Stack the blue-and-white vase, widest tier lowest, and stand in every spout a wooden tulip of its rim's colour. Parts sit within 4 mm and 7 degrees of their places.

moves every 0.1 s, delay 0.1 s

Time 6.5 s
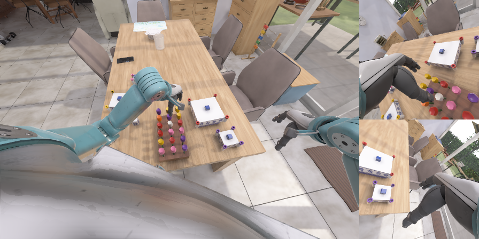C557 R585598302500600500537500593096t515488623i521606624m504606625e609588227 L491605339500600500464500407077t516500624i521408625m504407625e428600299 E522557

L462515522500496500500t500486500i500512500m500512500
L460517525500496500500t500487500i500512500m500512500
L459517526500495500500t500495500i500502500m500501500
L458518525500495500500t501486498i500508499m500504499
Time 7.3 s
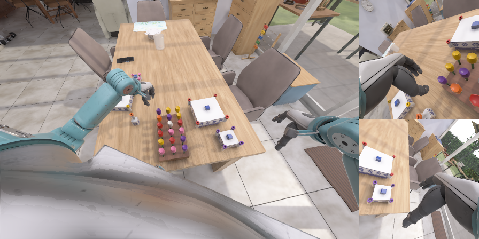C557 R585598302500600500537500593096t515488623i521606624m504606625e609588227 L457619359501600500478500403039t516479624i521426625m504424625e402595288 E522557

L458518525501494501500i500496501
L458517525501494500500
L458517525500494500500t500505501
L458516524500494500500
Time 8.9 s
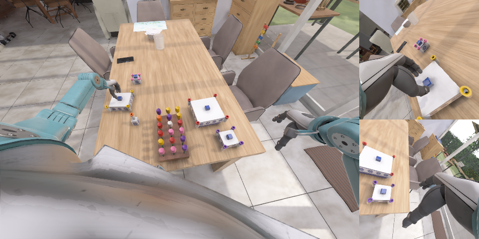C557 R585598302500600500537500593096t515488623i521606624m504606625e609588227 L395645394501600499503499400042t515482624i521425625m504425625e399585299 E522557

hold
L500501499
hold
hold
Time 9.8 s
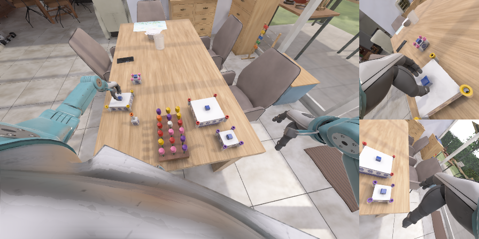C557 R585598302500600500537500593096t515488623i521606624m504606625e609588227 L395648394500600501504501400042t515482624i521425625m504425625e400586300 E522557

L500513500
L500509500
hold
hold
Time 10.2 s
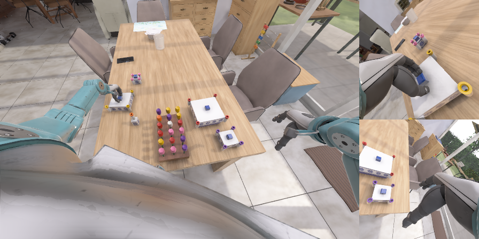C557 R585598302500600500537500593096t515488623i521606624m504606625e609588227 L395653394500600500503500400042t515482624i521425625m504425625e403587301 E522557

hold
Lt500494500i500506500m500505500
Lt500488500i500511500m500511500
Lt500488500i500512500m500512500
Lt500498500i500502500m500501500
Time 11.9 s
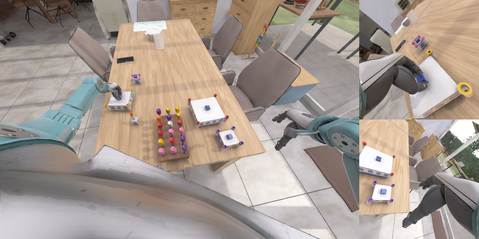C557 R585598302500600500537500593096t515488623i521606624m504606625e609588227 L397649394500600500503500400021t515470624i521435625m504434625e401586300 E522557

L533471494
L541471492500499500500
L545472492500499500500
L548474492500498499500
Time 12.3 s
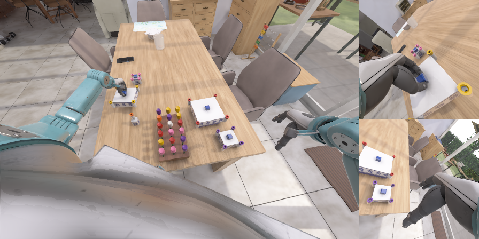C557 R585598302500600500537500593096t515488623i521606624m504606625e609588227 L412638391499600500505500400021t515470624i521435625m504434625e399588296 E522557

L549476492500498499500
L550478491500498500500
L550479491500498500500
L551481491
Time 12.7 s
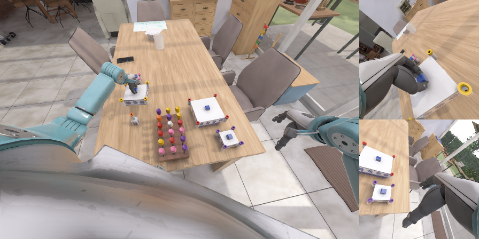C557 R585598302500600500537500593096t515488623i521606624m504606625e609588227 L433628387500600500508500400021t515470624i521435625m504434625e404591297 E522557

L551482492500498500500
L551483492500498500500
L552484491500498500500
L552486491500498500500
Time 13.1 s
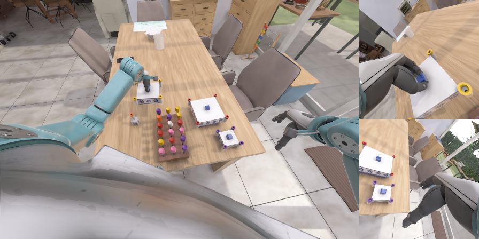C557 R585598302500600500537500593096t515488623i521606624m504606625e609588227 L455621384500600501511501401021t515470624i521435625m504434625e416595301 E522557

L552488491500498500500
L552489491500498499500
L553491491500498499500
L553493491500498500500
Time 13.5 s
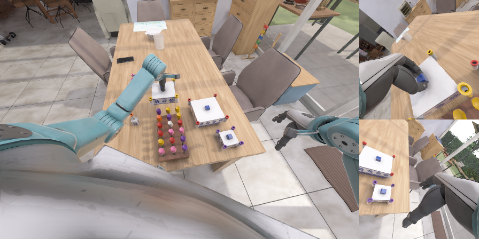C557 R585598302500600500537500593096t515488623i521606624m504606625e609588227 L477617380500600501515501401021t515470624i521435625m504434625e431596306 E522557

L553494491499497500500
L553495491e536490510
L553497490500498500500e532486511
L552500490501498500500e536487505
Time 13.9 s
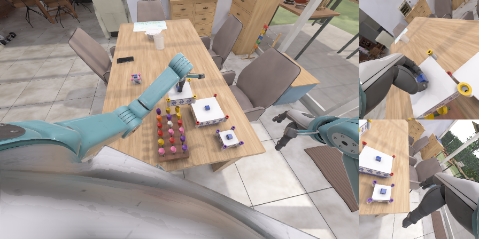C557 R585598302500600500537500593096t515488623i521606624m504606625e609588227 L500615376500600500518500402021t515470624i521435625m504434625e449593309 E522557

L553501490501498500500e541488499
L553504490500499499500e541487498
L551507490500499499500e537482501
L546509490500499500500e531478504
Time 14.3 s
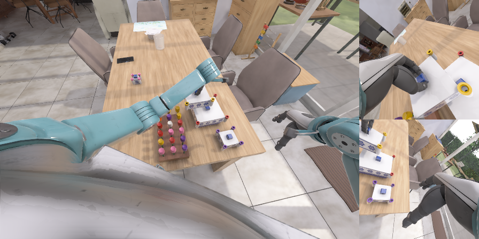C557 R585598302500600500537500593096t515488623i521606624m504606625e609588227 L523617372500600500521500402021t515470624i521435625m504434625e465588310 E522557

L539510491500499500500e527478504
L529512494500499499500e521482501
L520512496e516488499
L511511498e509493500
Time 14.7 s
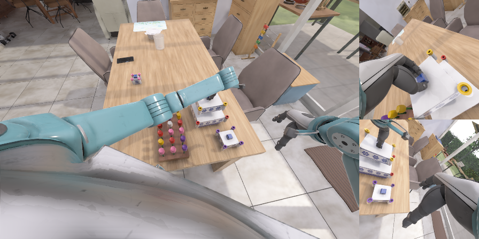C557 R585598302500600500537500593096t515488623i521606624m504606625e609588227 L538623369500600500523500403021t515470624i521435625m504434625e477579311 E522557

L504509499e503497501
L500505500e499498502
Le499498503
hold
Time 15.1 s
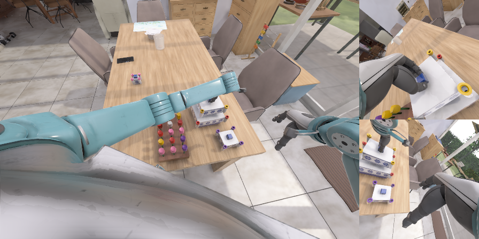C557 R585598302500600500537500593096t515488623i521606624m504606625e609588227 L540627369500600500523500403021t515470624i521435625m504434625e480577311 E522557

hold
hold
hold
L500499500500499500500
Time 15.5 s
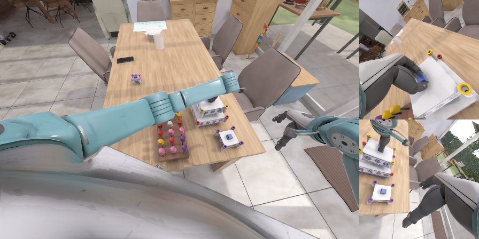C557 R585598302500600500537500593096t515488623i521606624m504606625e609588227 L540627369500600500523500403021t515470624i521435625m504434625e480577312 E522557

L500501499e501497502
L501502499501499500500e501497502
L500502500e501498503
L500503499e501499503
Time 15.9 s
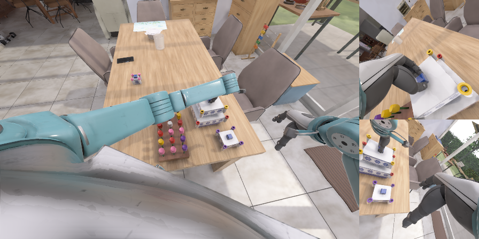C557 R585598302500600500537500593096t515488623i521606624m504606625e609588227 L540628369500600501524501403021t515470624i521435625m504434625e480576312 E522557

L500503500e500497502
L500504500e501498502
L500503500e501498502
L500504499e501499502
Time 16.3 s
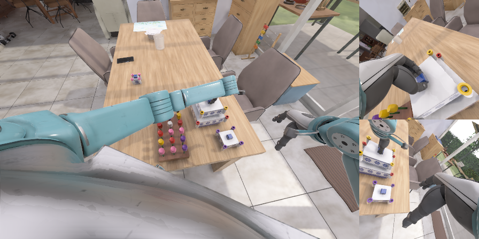C557 R585598302500600500537500593096t515488623i521606624m504606625e609588227 L540630369500600501524501403021t515470624i521435625m504434625e480575313 E522557

L500503500500500500500e501497501
L500504500e501497501
L500503500e501497502
L500503499e501498502
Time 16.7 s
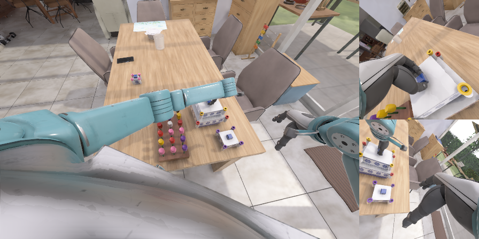C557 R585598302500600500537500593096t515488623i521606624m504606625e609588227 L540632369500600501524501403021t515470624i521435625m504434625e480574313 E522557

L500502500e501498502
Le501498501
hold
hold
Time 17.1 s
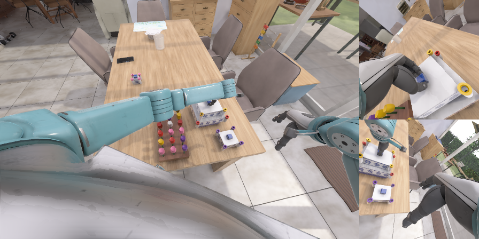C557 R585598302500600500537500593096t515488623i521606624m504606625e609588227 L540633369500600501524501403021t515470624i521435625m504434625e480574313 E522557

hold
R498504502500499500500t500505501i500495501m500494500 L500501500t501491498i500507498m500503499
R496510504500498500500t500511501i500489501m500489500 Lt500501500i500501500m500501500
R492518508500495500500t500511501i500488501m500488500 Li500499500m500499500
R490525512500492500500t500513500i500488500m500488500 L500500499t500501500i500498500m500498500
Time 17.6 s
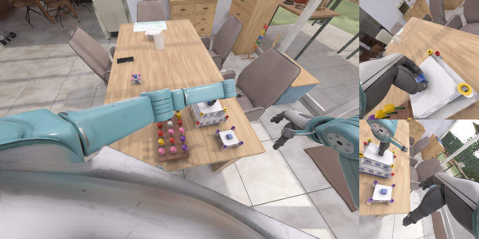C557 R584600303500600500535500594093t515493624i521600625m504601625e609589227 L541634369500600501524501403022t515471624i521434625m504434625e480574313 E522557

R487532515500489500500t500512500i500489500m500488500 L500495499t500501500i500498500m500497500
R484537517500486500500t500512500i500489500m500488500 L499489500t500502500i500497500m500497500e496494508
R483539518501483500500t500513500i500489500m500488500 L498481500t500509500i500492500m500492500e492491512
R484539518501482500500t500501500i500500499m500499500 L495477500500501500500m500494500e488494512
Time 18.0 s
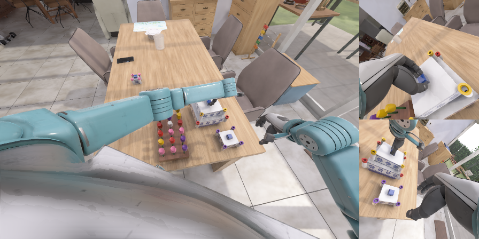C557 R578613309500600499520501598063t515508624i521585626m504586625e605592226 L541631369500600501524501403027t515473624i521432626m504431625e479573315 E522557

R484539518500482500500t500509499i500495499m500498499 L487475499500504500500i500495500e477500513
R484539518500483500500t500499500i500497500m500497500 L476474498499506500500e464502517
R485537518501485500500t500504500i500495500 L464475498499509500500
R487534517501487501500t500502500i500496500m500496500 L456478497500511501500
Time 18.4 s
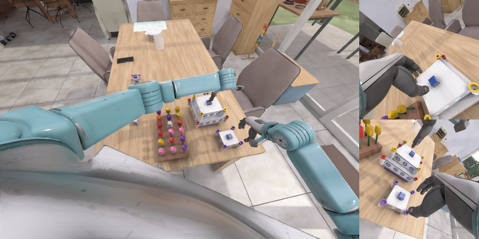C557 R571630317501600499494501600049t515516624i521579625m504581625e602595228 L535620368500600501519501402041t515481624i521425626m504425625e469572321 E522557

R490528514501490501500t500507500i500496500 L451481497499513501500
R492523510500494500500t501519497i500488499m500495499 L449483497499514500500
R495516506500497500500t500501500i500499500m500499500 L448484497499515500500
R498511502i500502500m500499500 L448486496499516500500e435489499
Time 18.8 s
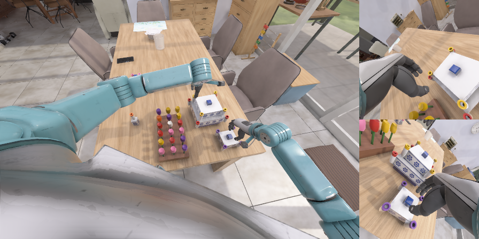C557 R567643323500600500479500598037t515522624i521573625m504576625e598597232 L515612367500600501501501400041t515481624i521425626m504425625e443573326 E522557

R500506501i500506501 L448487496499516500500
R500503500 L448487496499515500500
L448487497499515500500
Rt500499500 L448488497500514500500
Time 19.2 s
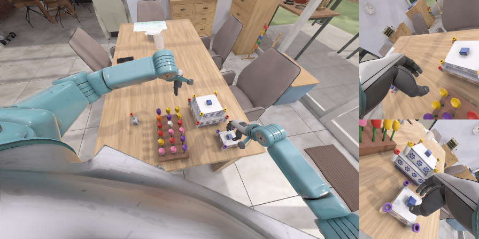C557 R566646324500600500478500597041t515519624i521575625m504575625e597598232 L492606365500600501477501403041t515481624i521425626m504425625e415567323 E522557

L448488497500513501500
L449487496499511501500
L449486496499508500500
L449486496499505500500
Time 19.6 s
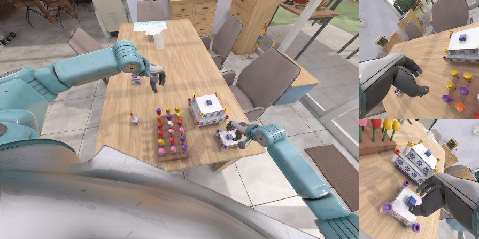C557 R566646323500600500478500598042t515519624i521575626m504575625e597598232 L470600363500600500459500409041t515481624i521425626m504425625e392557312 E522557

L452486496500503500500
L456487496
L463487497
L471490498
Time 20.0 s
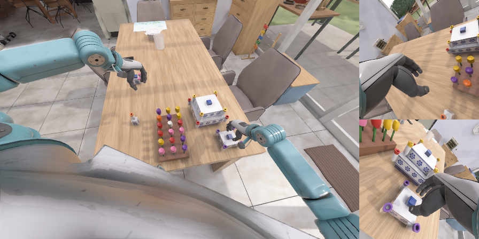C557 R566646323500600500478500598042t515519624i521575626m504575625e597598232 L449594361500600501454501411041t515481624i521425626m504425625e378543298 E522557

L480493499
R500500500500499500500 L487495499
L493498499
hold
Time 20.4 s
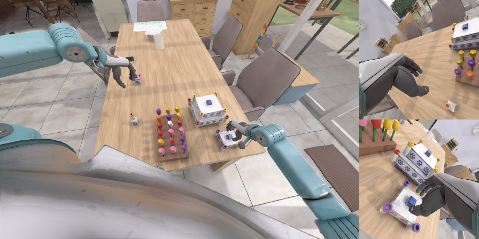C557 R566646323500600500477500597042t515519624i521575626m504575625e597598232 L440590361500600500454500411041t515481624i521425626m504425625e374536291 E522557

L500500500
hold
hold
R500504501
R500509501
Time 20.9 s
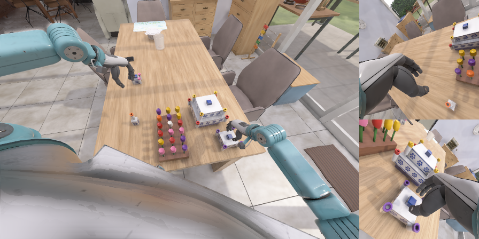C557 R566646323500600500477500597042t515519624i521575626m504575625e597597232 L439590360500600500454500411041t515481624i521425626m504425625e373536291 E522557

R500513500
R500515500
R500513500
R500509500
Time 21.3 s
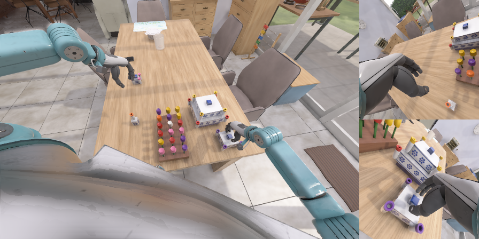C557 R566651324500600500477500597042t515519624i521575626m504575625e596598232 L439590360500600500454500411041t515481624i521425626m504425625e373536291 E522557

hold
hold
hold
Rt500505500i500494499m500495500
Rt500511500i500488499m500490500
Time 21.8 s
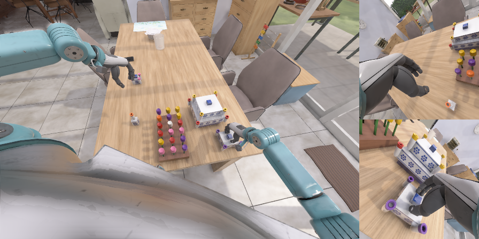C557 R566653324500600500477500597042t515518624i521575626m504575625e595599232 L439590360500600500454500411041t515481624i521425626m504425625e373536291 E522557

Rt500512500i500488500m500489500
Rt500505500i500496500m500496500
Rt500503499i500499500
Rt501510497i500495498m500499499
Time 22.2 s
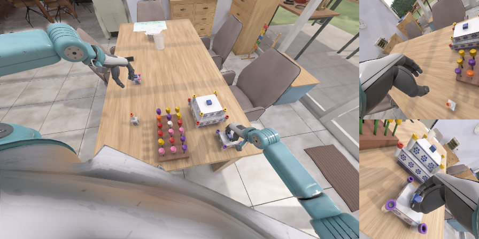C557 R566653324500600500477500597024t515527624i521566625m504567625e595599232 L439590360500600500454500411041t515481624i521425626m504425625e373536291 E522557

Rt502517494i499489496m500496498
R500500500m500495498
Rt502517495i499488496m500494498
Ri500488497
hold
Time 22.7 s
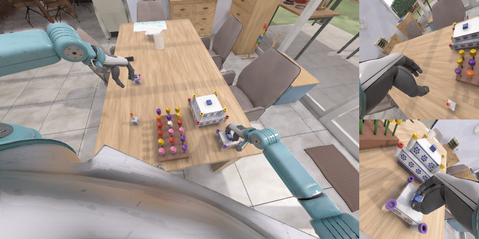C557 R566653324500600500477500597021t515529623i521565625m504566624e595599232 L439590360500600500454500411041t515481624i521425626m504425625e373536291 E522557

hold
hold
R500494500
R500487500
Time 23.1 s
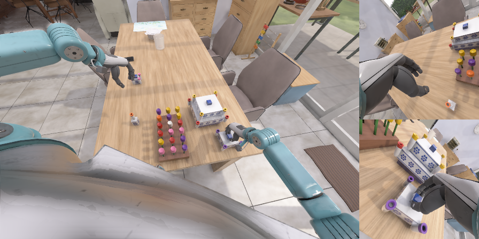C557 R566653324500600500477500597021t515529624i521565625m504566624e595599232 L439590360500600500454500411041t515481624i521425626m504425625e373536291 E522557

R499476501
R498467502
R496457505
R493451509
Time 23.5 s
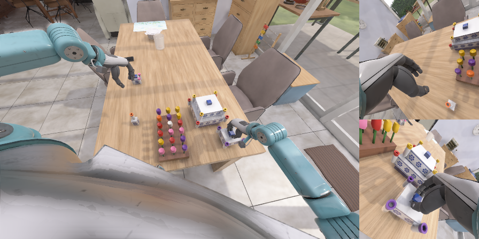C557 R566642324500600500477500597021t515529624i521565625m504566624e597597233 L439590360500600500454500411041t515481624i521425626m504425625e373536291 E522557

R489450515
R486452521
R482457528
R479464534
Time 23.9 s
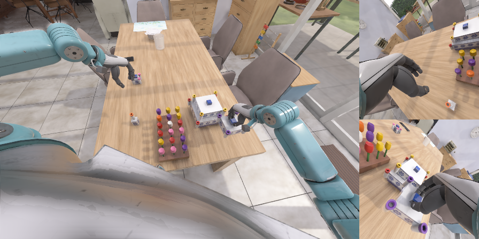C557 R561621331500600500477500597021t515529624i521565625m504566624e597593243 L439590360500600500454500411041t515481624i521425626m504425625e373536291 E522557

R476474540
R475482544
R475489546
R476493545
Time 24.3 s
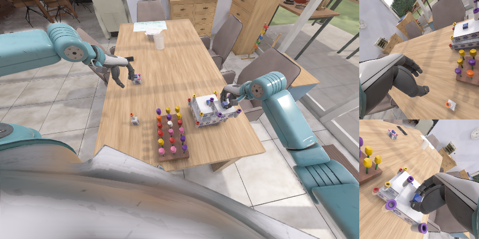C557 R550611349500600499477501597021t515529624i521565625m504566624e588586262 L439590360500600500454500411041t515481624i521425626m504425625e373536291 E522557

R479496540
R482498534
R486502525
R490505517
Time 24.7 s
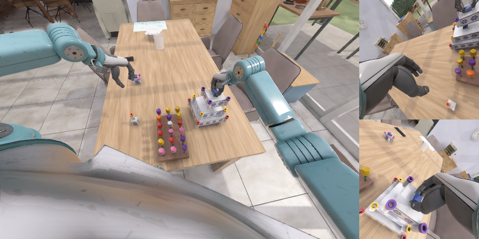C557 R542610365500600499477501597021t515529624i521565625m504566624e575577275 L439590360500600500454500411041t515481624i521425626m504425625e373536291 E522557

R496508509
R499509503
R500507500
hold
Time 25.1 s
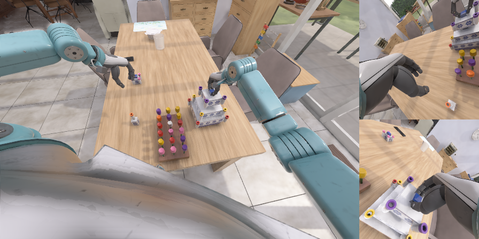C557 R540613368500600500477500597021t515529624i521565625m504566624e570575278 L439590360500600500454500411041t515481624i521425626m504425625e373536291 E522557

hold
hold
R500500500t501516496i499488496
R500502500501500501500
R500503500
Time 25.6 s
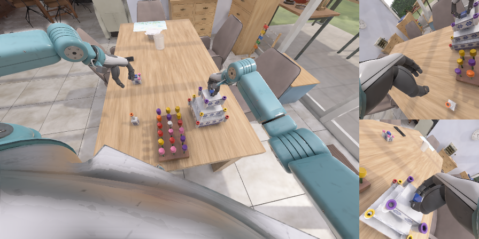C557 R540614369500600500477500597021t515529624i521565625m504566624e570576278 L439590360500600500454500411041t515481624i521425626m504425625e373536291 E522557

R500504500
R500504500501500500500
R500504500
R500504500
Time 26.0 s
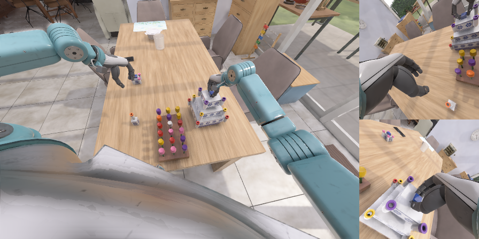C557 R540616369499600501477499597021t515529624i521565625m504566624e570577277 L439590360500600500454500411041t515481624i521425626m504425625e373536291 E522557

R500505500
R500505500
R500505500
R500505500
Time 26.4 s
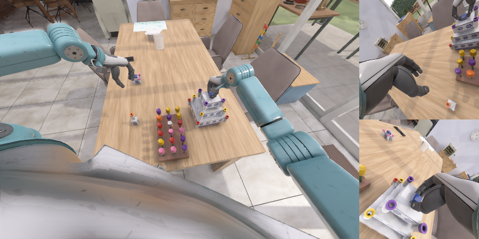C557 R540618369499600501477498597021t515529624i521565625m504565624e570578277 L439590360500600500454500411041t515481624i521425626m504425625e373536291 E522557

R500504500e503498501
R499503500e505496501
R500503500e504497501
Re503498501
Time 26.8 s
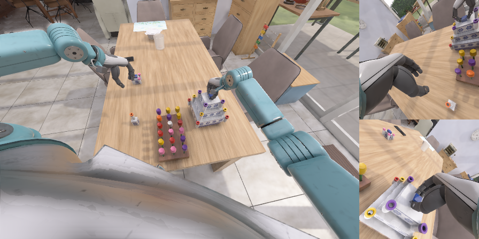C557 R540620369499600501477498597021t515529624i521565625m504565624e571577277 L439590360500600500454500411041t515481624i521425626m504425625e373536291 E522557

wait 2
R501502500t501513496i500491497m500496499
Rt500504499i500497499m500499500
Rt500499500i500501500m500501500
Rt500498500i500501500m500501500
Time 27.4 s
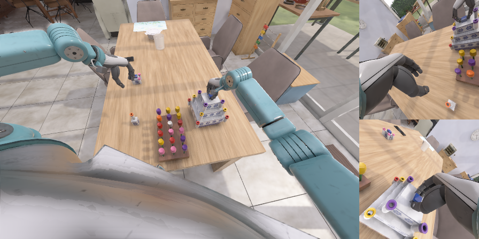C557 R540621369499600502477498597022t515529624i521565625m504566625e572577277 L439590360500600500454500411041t515481624i521425626m504425625e373536291 E522557

Rt500498500i500502500m500502500
Rt500498500i500502500m500503500
Rt500494500i500506500m500506500
Rt500490500i500507500m500507500
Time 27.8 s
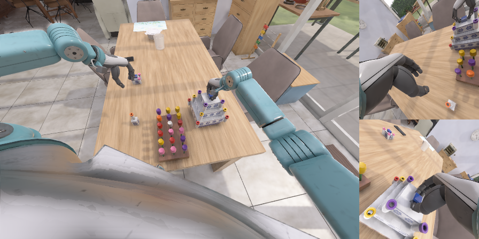C557 R540621369499600502477498597027t515527624i521568625m504569625e572577277 L439590360500600500454500411041t515481624i521425626m504425625e373536291 E522557

Rt501489500i500506500
Rt501491500
Rt501494500
hold
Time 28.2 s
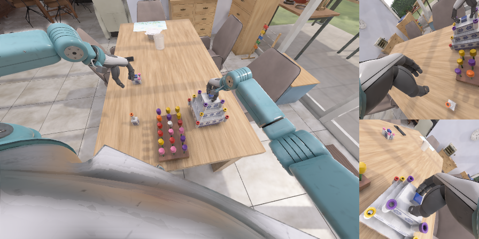C557 R540621369499600502477498597044t515516624i521575625m504575625e572577277 L439590360500600500454500411041t515481624i521425626m504425625e373536291 E522557

hold
Rt500500501
R499499500
R500494500t500502500
R500488500t500503500
R501482499
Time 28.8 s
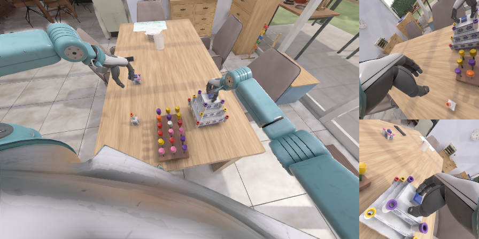C557 R540620369499600502477498597045t516515625i521575625m504575625e572577277 L439590360500600500454500411041t515481624i521425626m504425625e373536291 E522557

R503478497t499503500
R511477490
R520479482
R529484473
